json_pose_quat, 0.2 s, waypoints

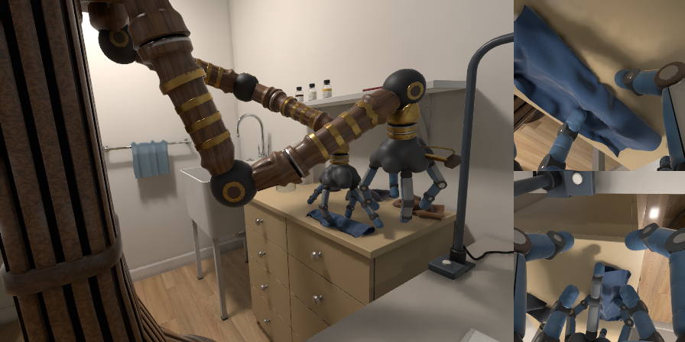R 614 -408 269, 21 13 -97, -67 74 -5, 89, tips 0 -54 179, 54 0 179, 0 54 179, -54 0 179. L 636 -192 168, 0 0 -100, 100 0 0, 58, tips 0 39 179, 146 0 157, 0 -38 179, -146 0 157. Base. Camera 0 -781 494, 48 86 -18, 86 -50 -7
{"right": {"position": [0.614, -0.408, 0.269], "rotation": [0.122, -0.362, 0.924, 0.023], "gripper": 0.089, "thumb": [0.000, -0.054, 0.179], "index": [0.054, 0.000, 0.179], "middle": [0.000, 0.054, 0.179], "ring": [-0.054, 0.000, 0.179]}, "left": {"position": [0.636, -0.192, 0.168], "rotation": [0.003, -0.707, -0.707, 0.001], "gripper": 0.058, "thumb": [0.000, 0.039, 0.179], "index": [0.146, 0.000, 0.157], "middle": [0.000, -0.038, 0.179], "ring": [-0.146, 0.000, 0.157]}, "base": [0.000, 0.000, 0.000]}

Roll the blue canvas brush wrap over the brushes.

{"right": {"index": [0.055, 0.000, 0.179], "middle": [0.000, 0.055, 0.179], "ring": [-0.055, 0.000, 0.179]}, "left": {"position": [0.634, -0.192, 0.168], "gripper": 0.040, "thumb": [0.000, 0.029, 0.179], "middle": [0.000, -0.028, 0.179], "ring": [-0.146, 0.000, 0.158]}}
